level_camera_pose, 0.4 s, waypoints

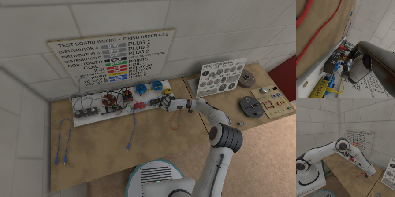R 205 903 453, -63 30 71, -76 -5 -65, 0, tips 24 52 155, 26 77 157, 9 64 89, -14 61 79, -31 59 72. Base. Camera 989, 10 89 44, 99 -11 0
R551726363437530571424495435000t500500500i500500500m500500500r500500500l500500500 B500500500

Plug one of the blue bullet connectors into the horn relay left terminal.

R551727363437530572424495435000t501506497i501494497r499500500l501500500
